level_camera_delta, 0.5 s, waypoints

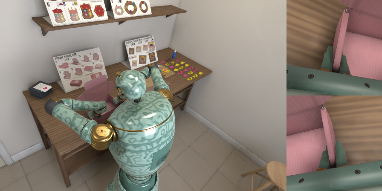R -102 989 1064, -41 83 36, 66 0 75, 9. L -249 996 899, -40 85 35, 66 0 75, 9. Base. Camera 1819, 9 64 77, 99 -13 0

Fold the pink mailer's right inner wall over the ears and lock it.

R500515501499500499499 L498504500501500501491
